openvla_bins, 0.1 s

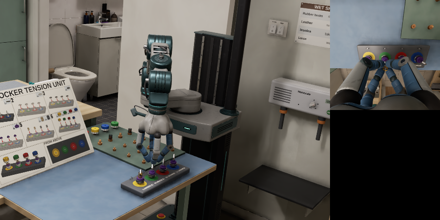R -39 158 1541, -9 95 31, 99 4 17, 11, tips 0 -14 157, 15 0 157, 0 16 157, -14 0 157. Base. Camera 722, 9 -95 -31

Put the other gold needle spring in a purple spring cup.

127 129 128 128 129 128 0 128 128 128 128 128 128 128 128 128 128 128 128 128 128 128
